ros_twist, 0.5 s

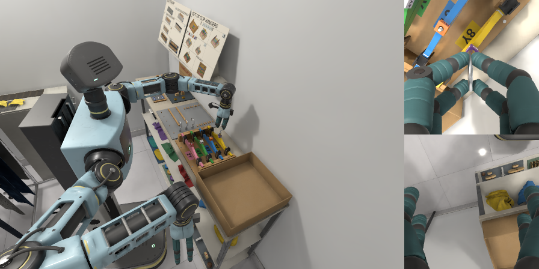R 290 -376 214, 0 0 -100, 0 100 0, 112, tips 19 -66 131, 19 66 131, -19 66 131, -19 -66 131. L 592 192 166, -1 0 -100, 57 82 0, 0, tips 18 6 131, 19 -9 131, -19 -8 130, -19 7 131. Base. Camera 260 -618 874, 20 71 -67, 98 -20 7

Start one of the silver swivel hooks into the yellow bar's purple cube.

right_twist: {linear: {x: 0.000, y: 0.000, z: 0.000}, angular: {x: 0.00, y: 0.00, z: 0.00}}
right_gripper: {position: 0.112}
right_thumb: {thumb_x: 0.000, thumb_y: 0.000, thumb_z: 0.000}
right_index: {index_x: 0.000, index_y: 0.000, index_z: 0.000}
right_middle: {middle_x: 0.000, middle_y: 0.000, middle_z: 0.000}
right_ring: {ring_x: 0.000, ring_y: 0.000, ring_z: 0.000}
left_twist: {linear: {x: 0.001, y: -0.001, z: 0.001}, angular: {x: -0.01, y: 0.00, z: -2.01}}
left_gripper: {position: 0.000}
left_thumb: {thumb_x: 0.000, thumb_y: 0.000, thumb_z: 0.000}
left_index: {index_x: 0.000, index_y: 0.000, index_z: 0.000}
left_middle: {middle_x: 0.000, middle_y: 0.000, middle_z: 0.000}
left_ring: {ring_x: 0.000, ring_y: 0.000, ring_z: 0.000}
cmd_vel: {linear: {x: 0.000, y: 0.000}, angular: {z: 0.000}}
